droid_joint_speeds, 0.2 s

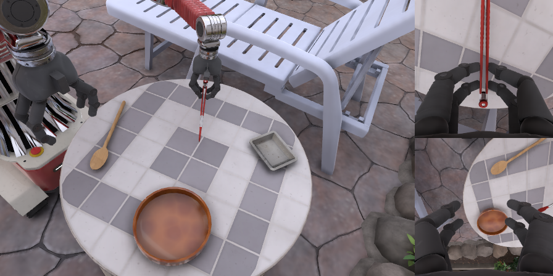R joints 124 25 -72 105 96 -108 -9, 569 -67 664, 0 0 -100, 0 100 0, 78, tips 18 -47 146, 18 47 146, -18 47 146, -18 -47 146. L joints 66 62 -36 103 70 -92 61, 590 398 431, 4 -7 -100, -85 -53 0, 7, tips 18 12 144, 18 -12 144, -18 -12 144, -18 12 145. Torso joints 21. Camera 985 -224 1092, -31 55 -78, 81 58 8

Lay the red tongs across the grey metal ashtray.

[0.00, 0.00, 0.00, 0.00, 0.00, 0.00, 0.00, 0.54, 0.000, 0.036, -0.042, 0.000, -0.035, -0.042, 0.000, -0.035, -0.042, 0.000, 0.035, -0.042, 0.32, -0.35, -0.09, -0.47, -0.20, -0.11, 0.17, 1.00, 0.000, 0.000, 0.000, 0.000, 0.000, 0.000, 0.000, 0.000, 0.000, 0.000, 0.000, 0.000, -0.001]
